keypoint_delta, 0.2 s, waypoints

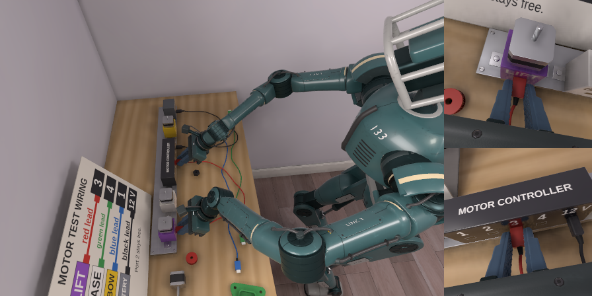R -177 891 675, -71 70 -7, -10 0 99, 17. L -149 891 401, -62 78 -5, -10 -1 100, 17. Base. Camera 936, -2 77 64, 100 2 0

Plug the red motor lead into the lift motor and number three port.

R501501501497500516501500483 L501500500501500482498500515 B500500500
